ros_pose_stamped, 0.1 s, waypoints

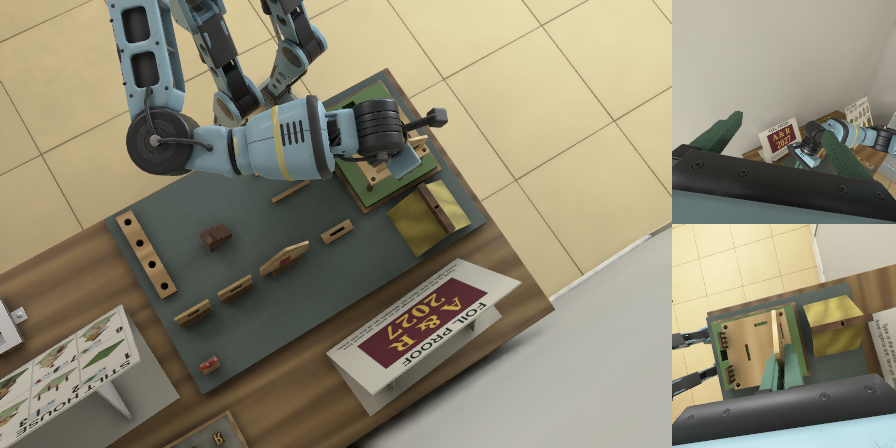R 526 -131 146, 7 36 -93, 98 -22 -1, 4. L 461 44 522, 65 -75 -15, -76 -62 -19, 110. Base. Camera 725 -606 1310, -15 25 -96, 70 71 8
right_pose: {position: {x: 0.5255, y: -0.1312, z: 0.1465}, orientation: {x: -0.768, y: -0.613, z: -0.142, w: 0.119}}
right_gripper: {position: 0.0043}
left_pose: {position: {x: 0.4606, y: 0.0443, z: 0.5217}, orientation: {x: 0.654, y: -0.381, z: 0.618, w: 0.214}}
left_gripper: {position: 0.1100}
base: {forward: 0.0000, left: 0.0000, turn_left: 0.000}

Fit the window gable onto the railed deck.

right_pose: {position: {x: 0.5240, y: -0.1308, z: 0.1404}, orientation: {x: -0.769, y: -0.612, z: -0.141, w: 0.114}}
right_gripper: {position: 0.0002}
left_pose: {position: {x: 0.4602, y: 0.0443, z: 0.5213}, orientation: {x: 0.655, y: -0.381, z: 0.617, w: 0.213}}
base: {forward: 0.0003, left: 0.0002, turn_left: 0.000}
